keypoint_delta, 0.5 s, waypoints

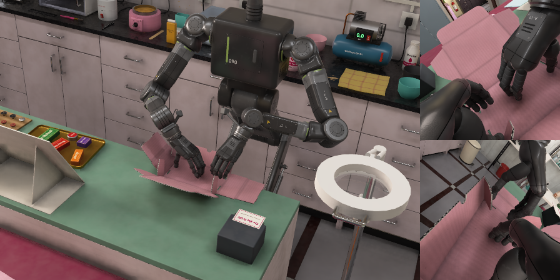R -19 1189 1633, -1 100 -4, 91 -1 -41, 85, tips 15 -4 124, 21 96 126, 4 96 125, -12 97 121, -28 98 106. L 95 1160 1605, -17 98 12, 56 0 83, 51, tips 14 -14 124, 21 -80 125, 4 -80 125, -13 -81 121, -28 -83 109. Camera 2005, 3 54 84, 100 -5 0

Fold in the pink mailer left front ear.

R499511501503499500495501504t500503501i500501500m500500501r500500500l500500500 L510458479501500504496500497t502501500i500500500m500499500r500499500l500499500
